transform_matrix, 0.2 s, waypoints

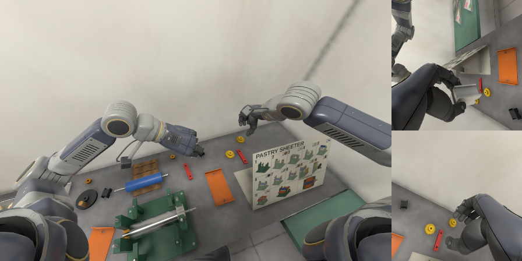R 472 -200 1143, 0 0 -100, 98 17 0, 41, tips 15 19 124, 21 74 125, 4 75 125, -12 75 122, -27 77 109. L 377 16 1151, 54 -30 -79, 50 87 1, 22, tips 15 -28 124, 24 -65 125, 6 -65 125, -10 -43 56, -22 -42 51. Base. Head 0 48. Camera 113 -1 1529, 67 0 -75, 0 -100 0
right matrix: -0.175 0.985 -0.004 0.472 0.985 0.175 -0.001 -0.200 0.000 -0.004 -1.000 1.143; gripper: 0.041; thumb: 0.015 0.019 0.124; index: 0.021 0.074 0.125; middle: 0.004 0.075 0.125; ring: -0.012 0.075 0.122; little: -0.027 0.077 0.109
left matrix: -0.682 0.495 0.538 0.377 0.394 0.869 -0.300 0.016 -0.616 0.007 -0.788 1.151; gripper: 0.022; thumb: 0.015 -0.028 0.124; index: 0.024 -0.065 0.125; middle: 0.006 -0.065 0.125; ring: -0.010 -0.043 0.056; little: -0.022 -0.042 0.051
base: 0.000 0.000 0.000
head: 0.002 0.839

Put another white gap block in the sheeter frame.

right matrix: -0.181 0.983 -0.002 0.472 0.983 0.181 -0.001 -0.200 0.000 -0.002 -1.000 1.143; thumb: 0.016 0.018 0.124; index: 0.021 0.075 0.125; ring: -0.012 0.074 0.122
left matrix: -0.682 0.495 0.538 0.377 0.394 0.869 -0.301 0.016 -0.616 0.007 -0.788 1.151; gripper: 0.008; thumb: 0.017 -0.055 0.114; index: 0.022 -0.051 0.120; middle: 0.006 -0.051 0.119; ring: -0.010 -0.042 0.056; little: -0.021 -0.041 0.051
base: -0.030 -0.004 0.226
